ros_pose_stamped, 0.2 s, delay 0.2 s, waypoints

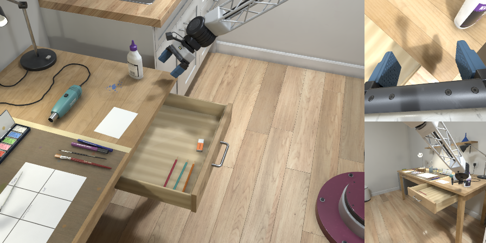R 1011 177 197, 56 51 -65, 75 -65 13, 92. Camera 508 1448 1148, 24 -70 -68, -95 -33 -1
pose: {position: {x: 1.0109, y: 0.1766, z: 0.1972}, orientation: {x: -0.815, y: -0.401, z: -0.400, w: 0.118}}
gripper: {position: 0.0917}

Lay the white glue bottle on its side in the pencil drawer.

pose: {position: {x: 1.0894, y: 0.1260, z: 0.2078}, orientation: {x: -0.776, y: -0.377, z: -0.461, w: 0.210}}
